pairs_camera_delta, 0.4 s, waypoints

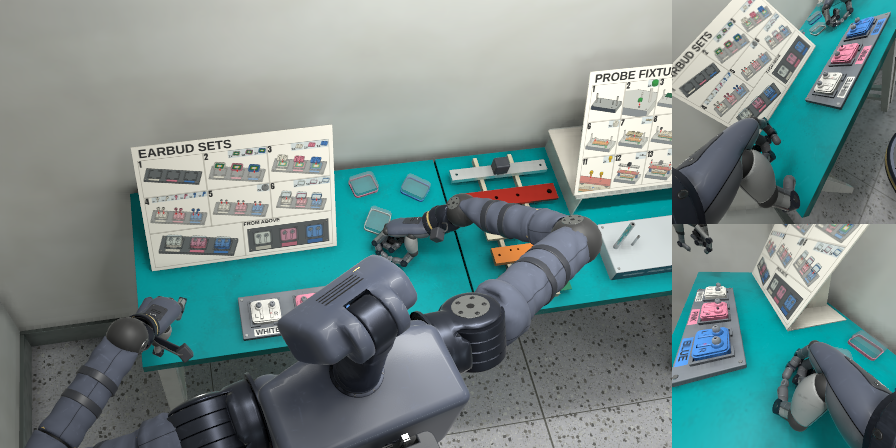R 120 86 1897, -29 80 52, -88 -44 19, 3, tips 17 33 106, 18 58 108, 7 44 74, -10 41 66, -21 39 60. L -336 222 1683, -7 51 86, -33 80 -50, 32, tips 16 -14 108, 16 -79 109, 6 -43 74, -10 -40 66, -21 -39 60. Base. Camera 1659, 7 -51 -86

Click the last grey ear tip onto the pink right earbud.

R: position x=+0 y=+0 z=+0 grip=-1 thumb thumb_x=+0 thumb_y=+1 thumb_z=+0 index index_x=+0 index_y=-1 index_z=+0 middle middle_x=-1 middle_y=+0 middle_z=-2 ring ring_x=+0 ring_y=+0 ring_z=-2 little little_x=+0 little_y=+0 little_z=-2 | L: position x=+0 y=+0 z=+0 grip=-1 thumb thumb_x=+0 thumb_y=+0 thumb_z=+0 index index_x=+0 index_y=+0 index_z=+0 middle middle_x=+0 middle_y=+0 middle_z=+0 ring ring_x=+0 ring_y=+0 ring_z=+0 little little_x=+0 little_y=+0 little_z=+0 | base forward=+0 left=+0 turn_left=+0.0
